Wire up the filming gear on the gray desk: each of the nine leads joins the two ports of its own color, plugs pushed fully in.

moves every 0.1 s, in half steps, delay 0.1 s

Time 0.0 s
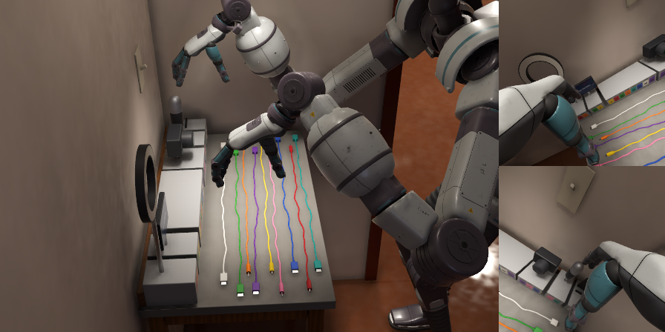C535 R457701656499600500400499493119t521486652i530630654m506630655e543740678 L493701527500600500600500507119t522514652i530370654m506370654e591706462

hold
R500494500 L500494500
R500480500e501480504 L500480500e499490504
R500462500499500502500e504462508 L500464500499500502500e500476506
R499446502e504448508 L500448500e502462507
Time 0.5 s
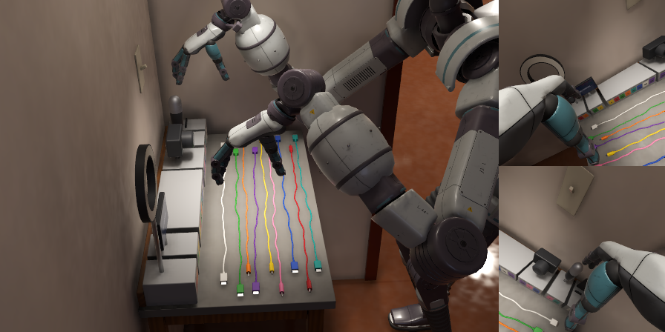C535 R456696656499600500400499493119t521486652i530630654m506630655e543735679 L493696527499600499600501507119t522514652i530370654m506370654e591703462

R502440501499500502500e502442507 L502442501e500456508
R502440501e504440508 L502442501499500502500e501454509
R500448500e508444507 L500448500e504454508
R500454500500500500500e511448504 L500454500e506454506
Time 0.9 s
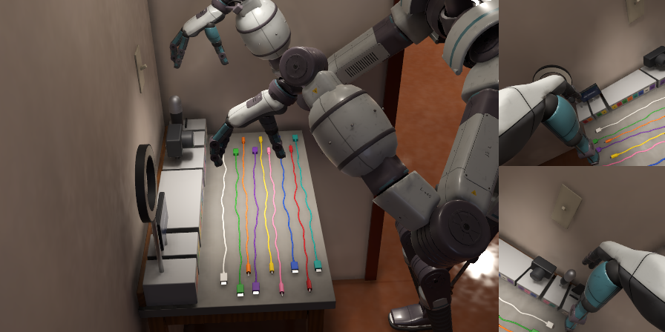C535 R457685657498600499400498493119t521486652i530630654m506630655e543726680 L493685528498600499600502507119t522514652i530370654m506370654e591695464

R500452500e513446504 L500454500e508454507
R502458501e517448505 L500456500e512454508
R502456501e519446506 L502456501e512454508
R502458501e520446504 L502458501e514454509
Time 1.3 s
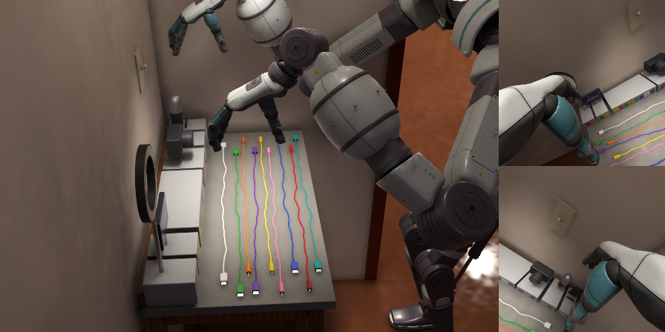C535 R457673656497600499400497493119t521486652i530630654m506630655e547711682 L493674527498600499600502507119t522514652i530370654m506370654e593683466

R500462500e523448505 L501464503e515458511
R500468500e525448506 L500466500e517460514
R499478502e532452506 L498474499e520464515
R499494504501500498500e534462506 L499490502501500498500e522472515
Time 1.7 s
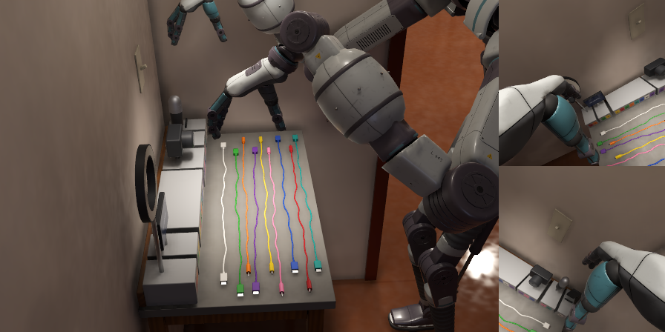C535 R457666656498600499400498493119t521486652i530630654m506630655e550702682 L493667527498600499600502507119t522514652i530370654m506370654e595676468

R501516504e525484506 L501510504e513494512
R504502508499500502500e490514499 L503498503499500502500e494508494
Re478522497 Le485510489
R504482508499500502500e480508496 Le487504494
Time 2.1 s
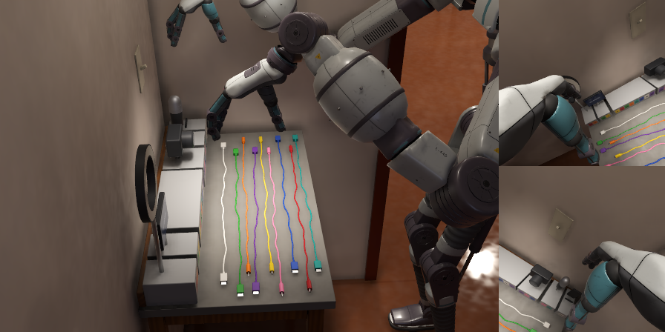C535 R457670655500600500400500493119t521486652i530630654m506630655e555698683 L494665526497600500600503507119t522514652i530370654m506370654e598673469

R501468509498500506500e480498498 Le496522501
hold
R495514503501500498500e506502487 Le508504502
R492492506499500502500e510486488 Le506480502
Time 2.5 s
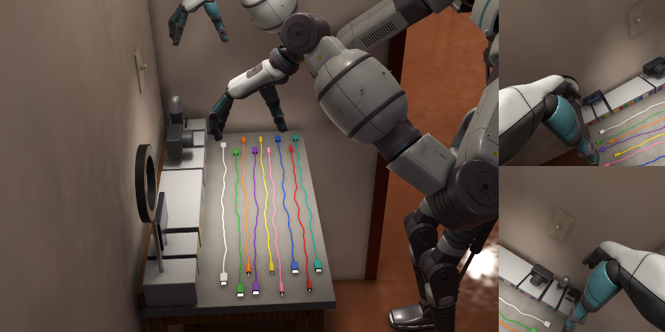C535 R457668656498600499400498493119t521486652i530630654m506630654e553700683 L494668527499600500600501507119t522514652i530370654m506370654e596675469

hold
L508470502
L520518502
L528506498
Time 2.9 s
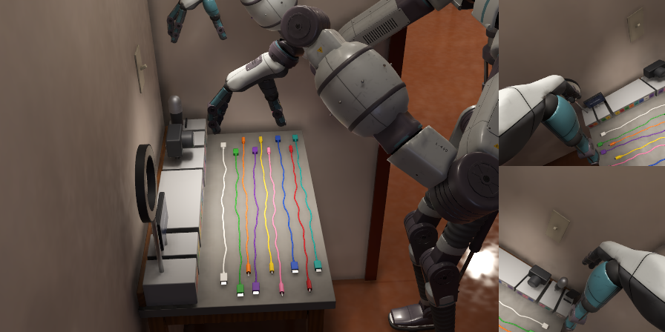C535 R457667657498600499400498493119t521486652i530630654m506630654e554698681 L494666528498600499600502507119t522514652i530370654m506370654e597672469

L546494500
L564498503
L559498506
L541496504
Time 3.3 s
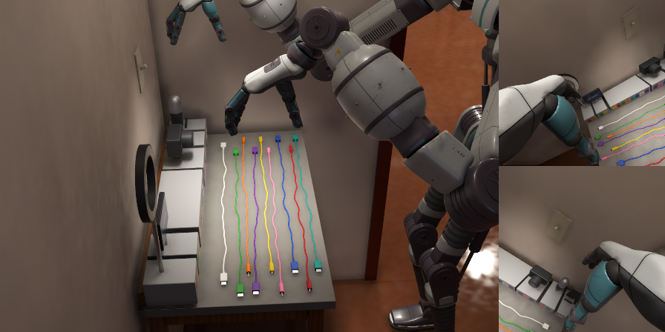C535 R457667656497600499400497493119t521486652i530630654m506630654e554699681 L506666528497600499600503507119t522514652i530370654m506370654e606672464

L518500502
hold
hold
R500498500
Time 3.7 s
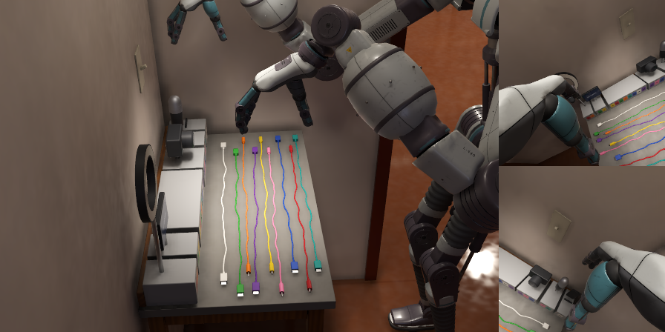C535 R457667656497600499400497493119t521486652i530630654m506630654e554699681 L508666528498600499600502507119t522514652i530370654m506370654e608672463

hold
hold
L502498501
L500498500
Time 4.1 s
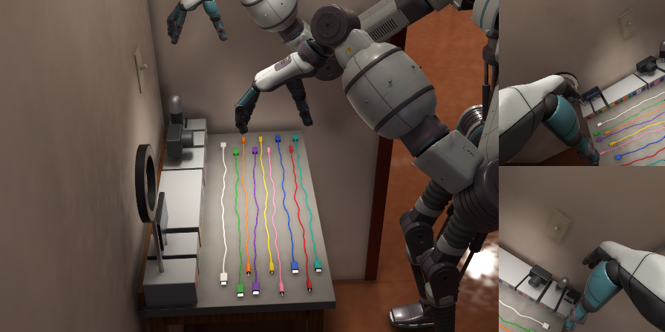C535 R457666656497600499400497493119t521486652i530630654m506630654e554699681 L509666528498600499600502507119t522514652i530370654m506370654e607672463

L500498500
hold
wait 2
B500502499
B500506496
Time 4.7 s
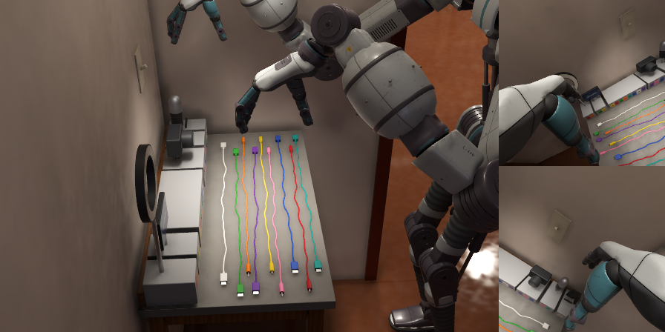C535 R457666656497600499400497493119t521486652i530630654m506630654e554699681 L509666528498600499600502507119t522514652i530370654m506370654e607672463

B500511494
B500516492
B501520490
B501523487
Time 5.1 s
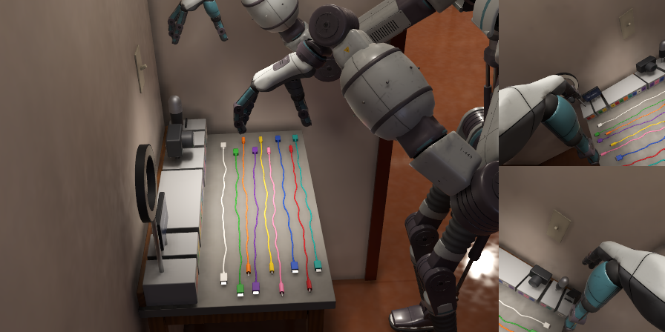C535 R458667655497600499400497495119t521486652i530630654m506630654e556699677 L507666526498600499600502505119t522514652i530370654m506370654e604672458

B501526486
B501529484
B501532483
B501534481
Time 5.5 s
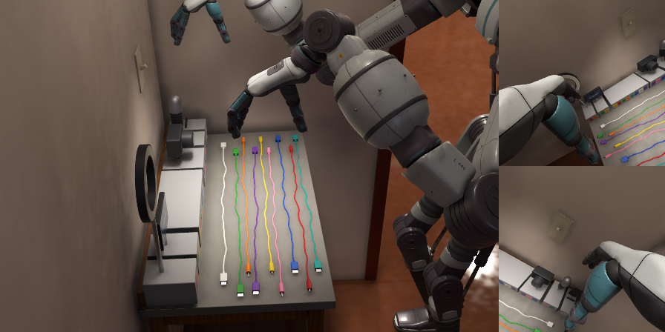C535 R460667653497600499400497499119t521486652i530630654m506630654e558699671 L504666522498600499600502502119t522514652i530370654m506370654e599672451

B501536480
B502537480
B502538480
B502539479
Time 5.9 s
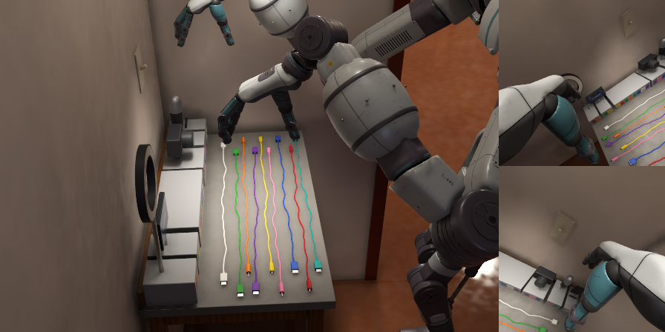C535 R463666648497600499400497504119t521486652i530630654m506630654e562699662 L500666515498600500600502496119t522514652i530370654m506370654e590672439

B501539479
B501538479
B502537480
B502535481
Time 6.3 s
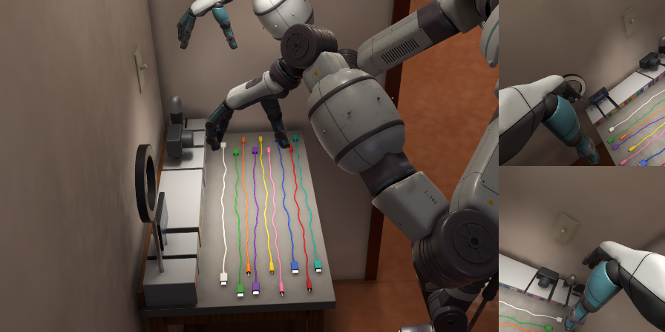C535 R465666643497600500401497511119t521486652i530630654m506630654e566699651 L494666508498600500599502489119t522514652i530370654m506370654e579672427

B501533482
B501531483
B501528485
B501525487
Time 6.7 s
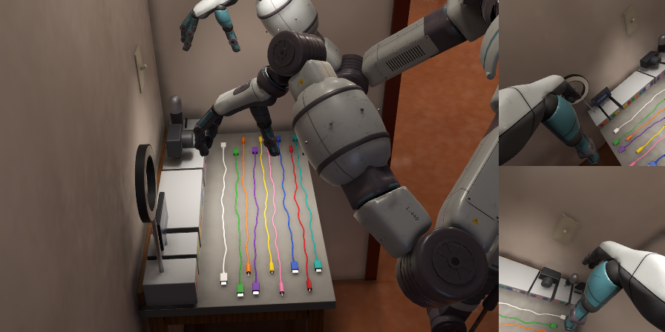C535 R467667639497600500401497516119t521486652i530630654m506630654e568699641 L488666503498600500599502484119t522514652i530370654m506370654e569672417

B501521488
B501517490
B500513493
B500509495
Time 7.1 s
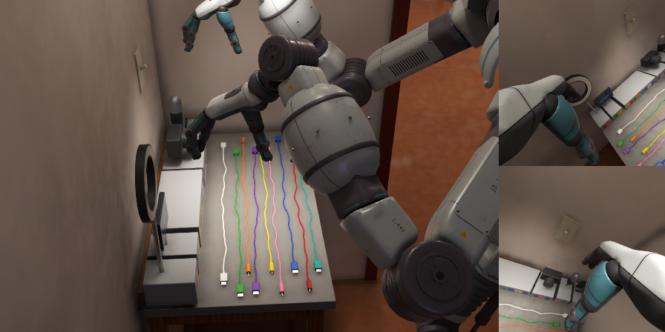C535 R468666636497600500402497520119t521486652i530630654m506630654e569699635 L485666499498600500598502480119t522514652i530370654m506370654e562672410

B500505497
hold
hold
hold
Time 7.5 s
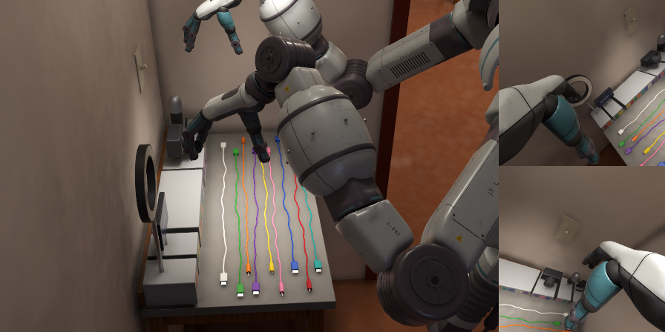C535 R469666636497600500402497521119t521486652i530630654m506630654e569699633 L484666498498600500598502480119t522514652i530370654m506370654e561672409

hold
hold
hold
Lm500501500
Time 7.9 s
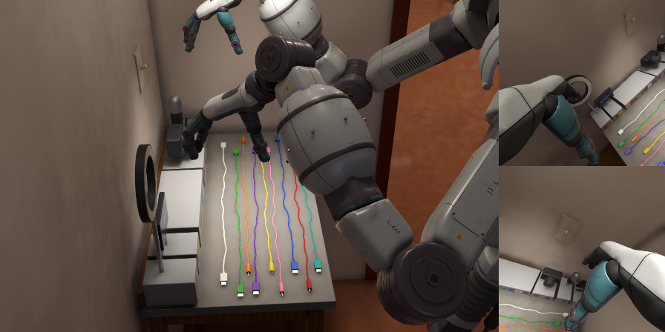C535 R469666636497600500402497521119t521486652i530630654m506630654e569699633 L484666499498600500598502480119t522514652i530370654m506370654e561672409

Li498500500m500518500
Li495500500m501557481
Li493500499m502566457
Li494500499m502549444
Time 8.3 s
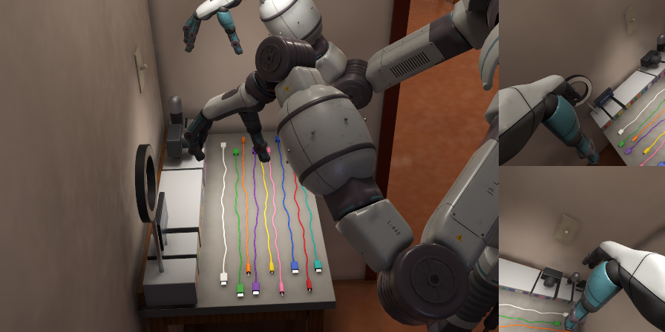C535 R469666636497600500402497521119t521486652i530630654m506630654e569699633 L484666499498600500598502480109t522514652i528371653m506397652e561672409

Lm502519460
hold
Lm500501494
hold
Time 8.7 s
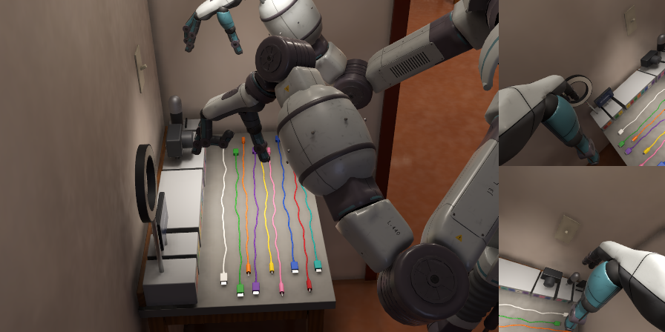C535 R469666636497600500402497521119t521486652i530630654m506630654e569699633 L484666498498600500598502480085t522514652i522371653m508445595e561672409

hold
hold
Ri498500500m500488500
Ri495500500m500459491
Ri493500499m501434465
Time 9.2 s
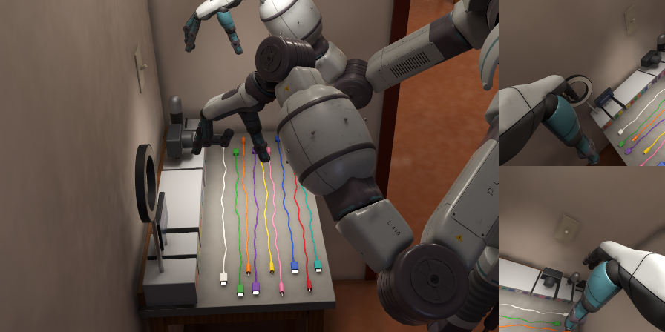C535 R469666636497600500402497521119t521486652i529630654m506622654e569699633 L484666499498600500598502480085t522514652i522371653m508446593e561672409

Ri494500499m502443445
Rm500472455
Rm501491475
Rm501498491
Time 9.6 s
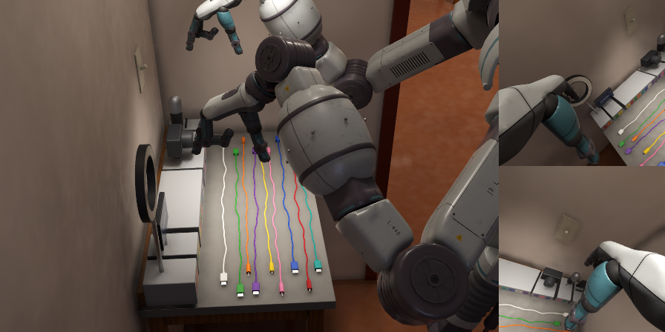C535 R469666636497600500402497521086t521486652i522629653m508556597e569699633 L484666499498600500598502480085t522514652i522371653m508446593e561672409

hold
hold
R507508504t500501500i500496501e510506514 L504508501t500499500i500504501
R516518509502498501500t500504501i500494502e523512526 L508520502498498499500t500496501i500506502
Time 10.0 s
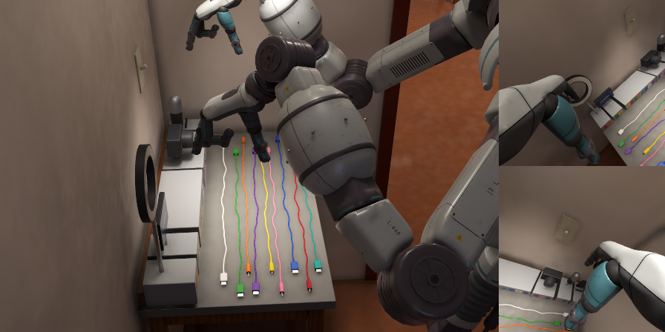C535 R469666636497600500402497521086t521486652i522629653m508555594e569699633 L484666499498600500598502480085t522514652i522371653m508446593e561672409

R530534518503496499500t500507501i500492502 L515534505498496499500t500493501i500508502
R543544524503494499500t500509501i500491501 L521546507497494501500t500491501i500509501
R555560532503494499500t500510500i500490500 L525560506496494501500t500490500i500510500
R560570536504492499500t500510500i500490500 L529570507494492500500t500490500i500510500
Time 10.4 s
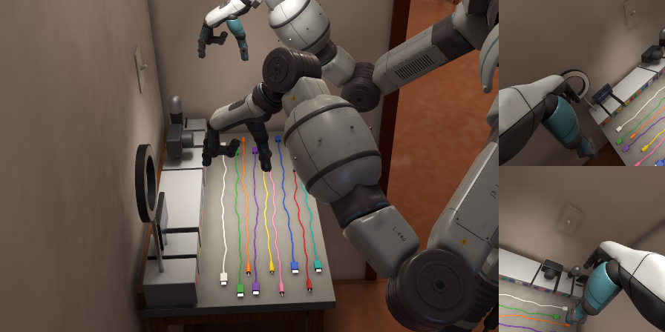C535 R476675640498600502402497517071t522495653i522618655m508555594e577704638 L487674499498600498598502483070t522505653i522382655m508446593e564674408

R561574538505492497500t500510500i500490500 L533576508496492501500t500490500i500510500
R559578539505492497500t500511500i500490500 L532580510496492499500t500489500i500510500
R552580541505492497500t500511500i500490500 L532582510494492498500t500489500i500511500
R548584542505492497500t500511500i500489500 L533584508494492500500t500489500i500511500
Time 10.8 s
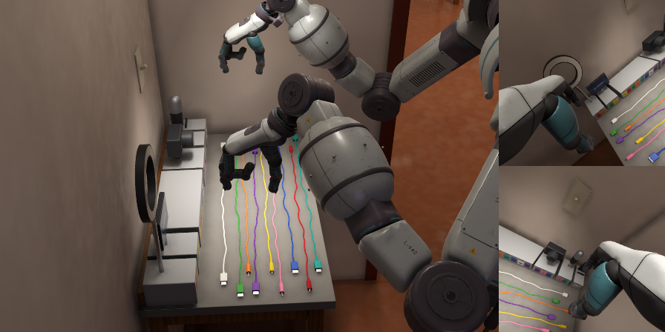C535 R489691648498600506401497511051t522509653i522605655m508555594e594715643 L494690501498600495599501489050t522491653i522395655m508446593e570680406

R541586542505490497500t500511500i500489500 L535588509494490500500t500489500i500511500
R539588544505490497500t499510500i500489500 L537590509494490498500t499490500i500510500
R536590545505490497500t500509500i501489500 L536590511494490498500t500491500i501510500
R535588542505492497500t500509500i501489500m500500499 L534586511494490500500t500491500i501511500e525532508
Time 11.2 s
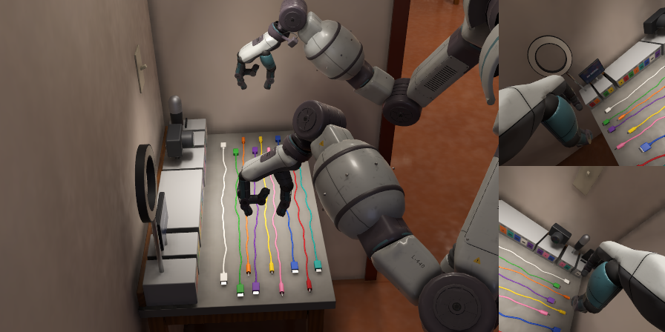C535 R498712659499599510400499503029t521523653i522589655m508555594e616724648 L502712503499600490600500497029t521477653i522410655m508446593e578689407

R530578537505492497500t500509500 L531578510494492500500t500491500i501511500
R526564531504492499500t500510500i500495500 L527566506494494498500t500490500i500505500
R517546524504494501500t500502499i500495499 L520548504496496499500t500501500
R512532514t501518495i503479494m500500497e525508495 L513530504498496499500t501489497i502514496m500500498
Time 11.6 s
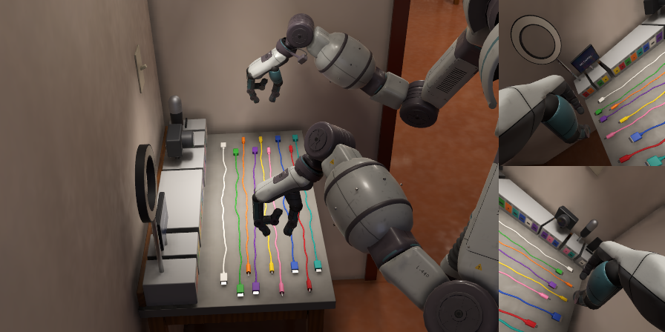C535 R504725665500599513400500498015t521533653i523582655m508555593e626726650 L508725504500599487600500501014t521467653i523419655m508446593e581694409

R506514506t500501500i500498500m500499500 L506514502t500499500i500502500m501500500
Rt500500502m500500501 Lt500497501m500500501
Rt500497501i499504501 Lt499500501m500500501
Rt502519494i503482494m500500498 Lt501484495i502515495m500500498
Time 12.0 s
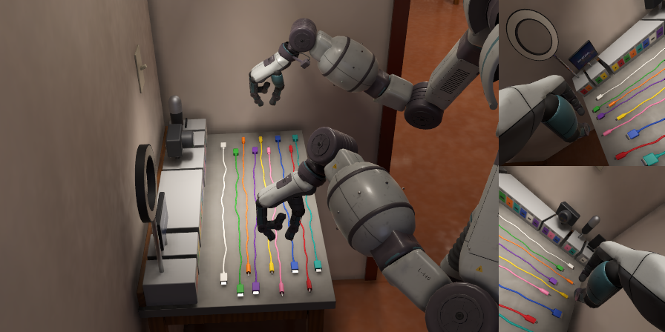C535 R505728667499599513400500498009t521537653i524576654m508555593e629728649 L509728504500599486600500503010t522465653i523422655m508446593e583696409

Rt500501500i500503501m500500501 Lt500498500i500499500m500500499
Rt499495502m500500501 Lm500500501
L498502499
Lt500503501m500500501
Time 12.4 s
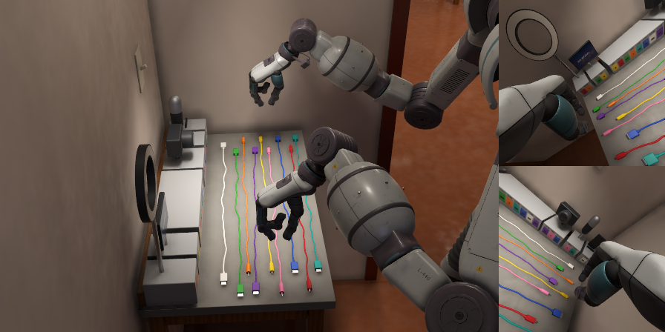C535 R505728667499599513400500498006t521539653i524577655m508555593e629728649 L509728504500599486600500503006t521461653i524423654m509446593e583696409

L497502501
Lt500501500
hold
hold
R508508500506500500500 L498506506496506501500
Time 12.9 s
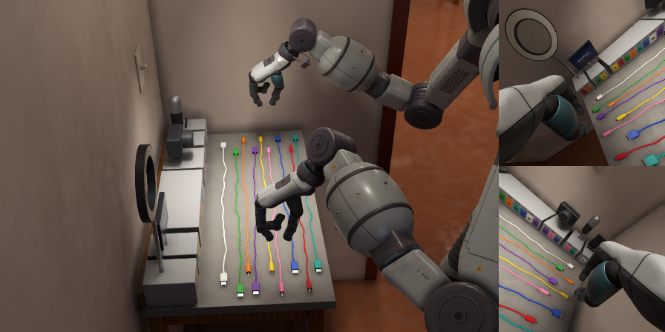C535 R505728667499599514400500498009t521537653i524579655m508555593e629728649 L508728505501599486600500503009t521463653i523421655m509446593e583696410

R518518503512500502500 L494512513489514503500
R528526505517500505500 L491520520482522503500
R532530504521500507500 L489524528477528505500
R538536506523500505500 L488528532477530507500
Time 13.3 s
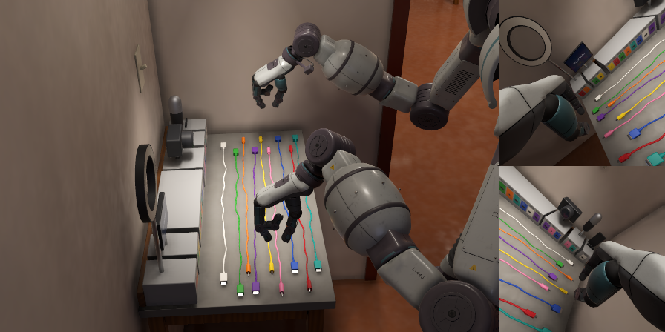C535 R509731668497597523400497498009t521537653i524579655m508555593e638730649 L507731507497597477600501491009t521463653i523421655m509446593e579697413

R542540507525500506500 L488530530477530507500
R542540507527500508500 L489530528478530510500
R542540505527500508500 L491530529478530510500
R542540505527500508500 L491530529479530512500t500499500
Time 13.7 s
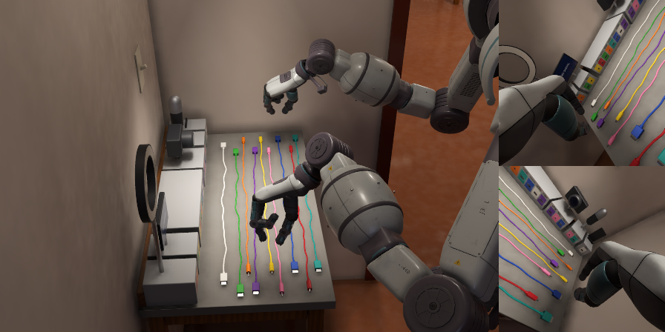C535 R517739670492591541400493497009t521537653i524579655m508555593e655732646 L503737513484591462595504469009t521463653i523421655m509446593e575699418

R542542507527502508500 L491530529479530514500i500501500
R540538506525502506500 L492530527481530515500t500496499i500503499m500500499e489500507
R536534505523502505500 L490530526483528515500t500499500i500501500e490498505
R528530505519500506500 L491526520486522512500
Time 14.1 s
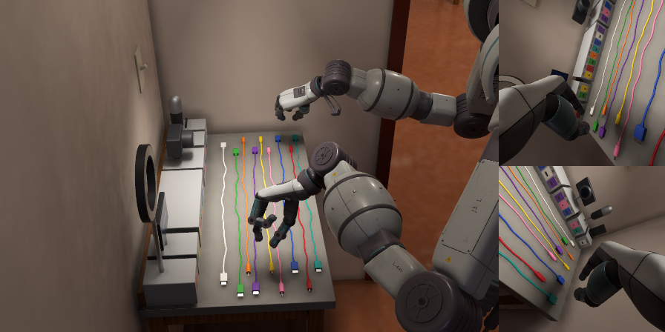C535 R526747672489581557401488497009t521537653i524579655m508555593e669734641 L501743519466582454585506448006t521461653i524423654m509446593e573699420

R520524502513500504500 L496518513491516510500
R512516502508502502500 L498510508494510505500t500501500m500500501
L499504502
hold
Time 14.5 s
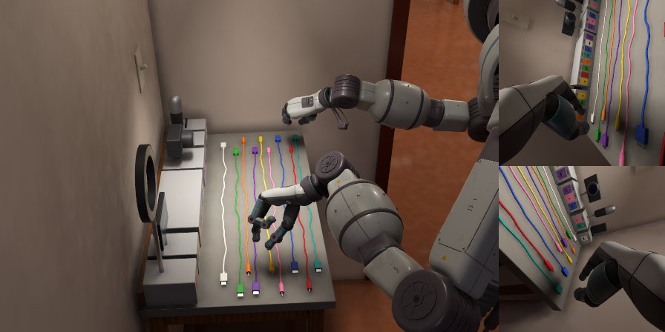C535 R529751673487576564401486496009t521537653i524579655m508555593e674735637 L499746521457576452579507439007t521462653i523422655m509446593e573700420

hold
R503512499508500500500
R503524499517500499500
R504540495525502500500
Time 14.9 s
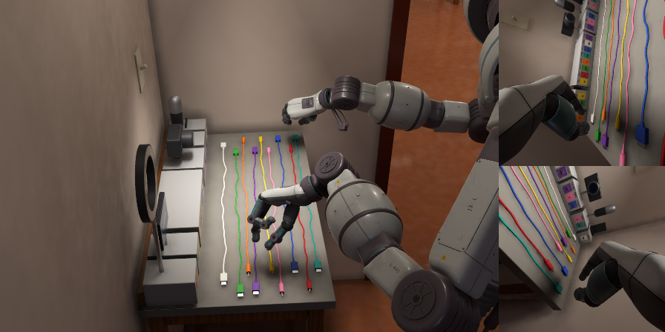C535 R529752673487574565401486496009t521537653i524579655m508555593e674735636 L499746521457576452579507439008t521462653i523422655m509446593e573699420

R502548494533502502500
R502552492533502502500
R502548492529502501500
R502540494519500500500
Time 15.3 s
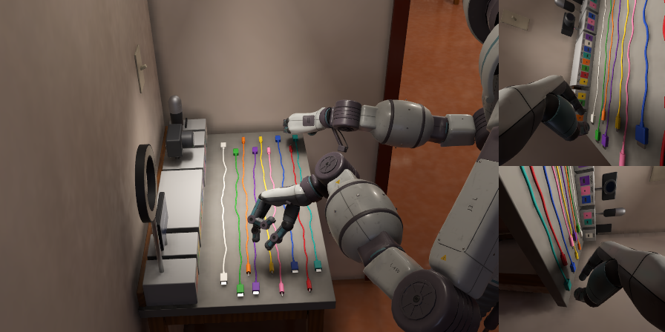C535 R530761673488559580401486495010t521537653i524579655m508555593e676738625 L499746521457577452579507439008t521462653i523422655m509446593e573700420

R501534498
R499524502
R500518500
hold
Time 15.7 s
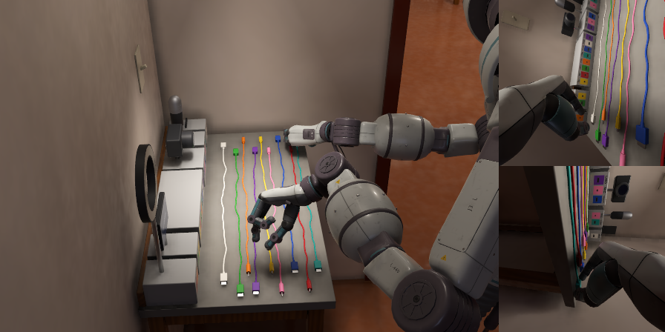C535 R530768672488552584401487494009t520537653i524579655m508555593e676739620 L499746521457577452579507439008t521462653i523422655m509446593e573699420

Rt504499500
hold
Rt506499501i499500500
Rt507499501
R499506502
Rt506501501i500498500
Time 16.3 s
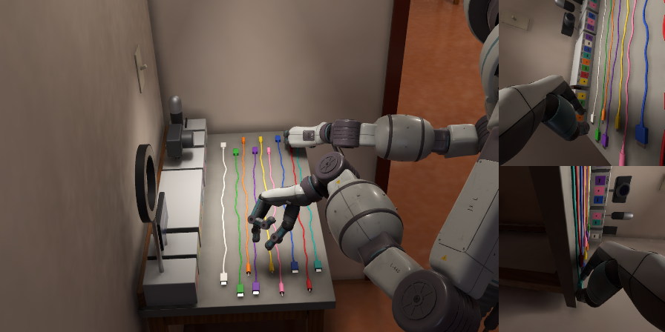C535 R530768672488552585401487494009t518537653i523579655m508555593e676739619 L499746521457577452579507439008t521462653i523422655m509446593e573700420

Rt505505500i501494500
Rt504506500
Rt504506500i501494500
Rt504506500i501492499
R501506503t504504499i501494498m500500499
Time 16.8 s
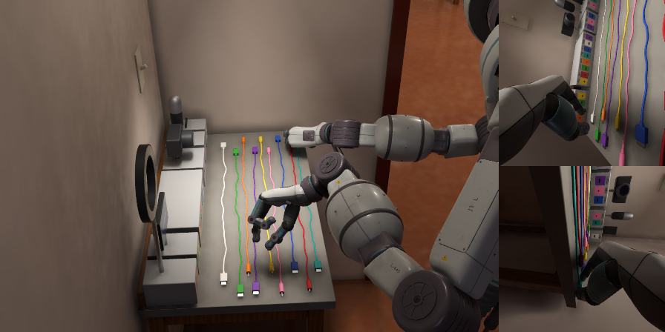C535 R530768672488552585401487494005t518540653i523576656m508555593e676739619 L499746521457577452579507439008t521462653i523422655m509446593e573700420

Rt505509497i502489496m500500496
Rt505514495i503485494
Rt505514496i503484495m500500496
Rm500500496
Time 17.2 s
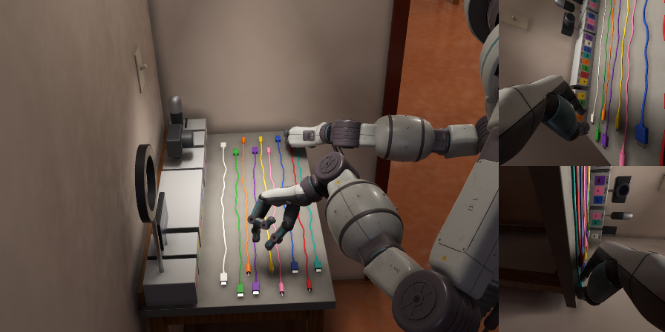C535 R530768672488552585401486494002t518542653i524575655m508555589e676739619 L499746521457577452579507439008t521462653i523422655m509446593e573700420

Rm500500496
Rm500500496
hold
Rm500500496
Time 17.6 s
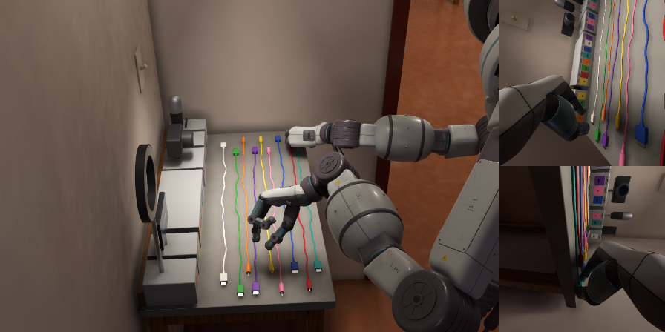C535 R530768672488552585401486494002t518542653i524574655m508555584e676739619 L499746521457577452579507439008t521462653i523422655m509446593e573700420

R502500501
R501492496m500500496
R500478494
R497466491t502511497i501487496m500501498
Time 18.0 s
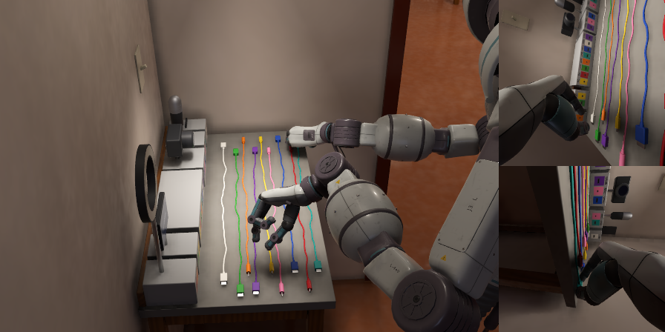C535 R530767672488553584401487494003t519541653i525574655m509555580e677739619 L499746521457577452579507439008t521462653i523422655m509446593e573700420

R491464482494494494500t502507498i501492497
R486468472489488488500t502506499i501493498
R477468466485482481500t502507498
R473472460480478477500t502509498i501491498
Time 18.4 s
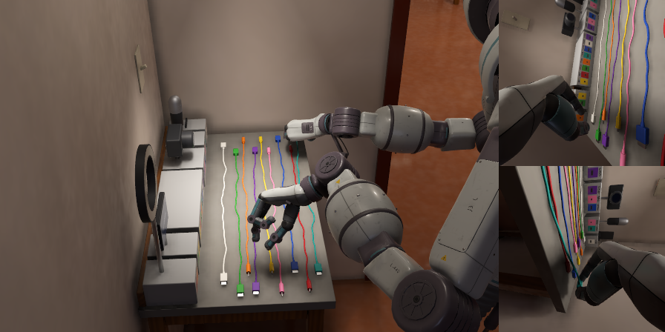C535 R528760667486557581401492489004t519540653i524574655m509556579e675738624 L499746521457576452579507439008t521462653i523422655m509446593e573700420

R468470456481476475500t502511497i501490497
R468472454481476473500t502512497i501488496
R466470454482478471500t503513496i502487495
R464472453484478472500t502515496i502486495
